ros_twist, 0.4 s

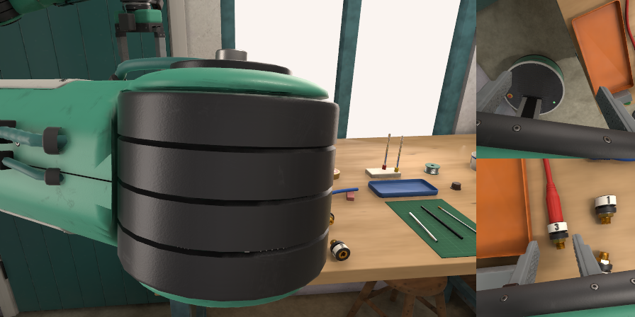R 486 -468 862, 33 25 -91, 61 -79 1, 44. L 568 -106 1130, 0 0 -100, 0 -100 0, 110. Camera -45 -733 1208, 80 47 -36, 50 -87 -1

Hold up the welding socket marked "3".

right_twist: {linear: {x: 0.026, y: 0.012, z: -0.082}, angular: {x: 0.00, y: 0.00, z: 0.00}}
right_gripper: {position: 0.044}
left_twist: {linear: {x: 0.001, y: -0.001, z: 0.000}, angular: {x: 0.00, y: 0.00, z: 0.00}}
left_gripper: {position: 0.110}
